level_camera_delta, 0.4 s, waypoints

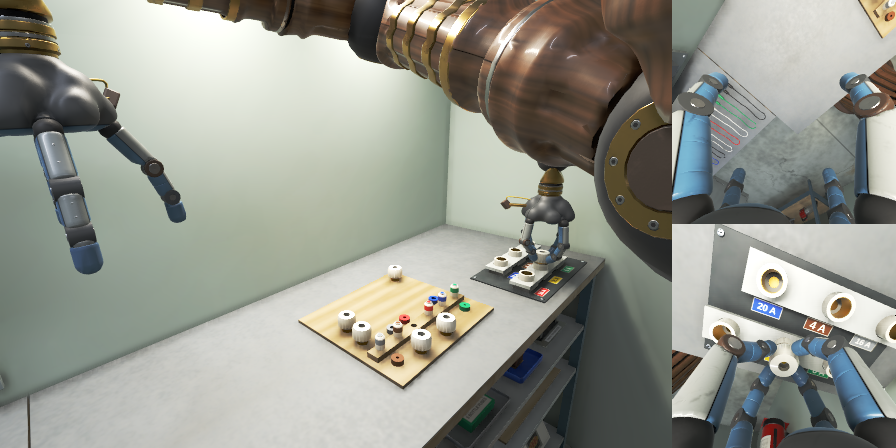R 588 426 965, 0 100 0, 96 0 27, 37, tips 0 -28 179, 28 0 178, 0 28 179, -29 -1 179. L -302 109 377, 0 100 0, 76 0 65, 195, tips 0 110 179, 110 0 179, 0 -110 179, -110 0 179. Base. Camera 501, -2 30 95, 100 5 0

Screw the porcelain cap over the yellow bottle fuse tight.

R501500500500487500506t500497499i504500499m500504499r497500499 L500500500 B500500500
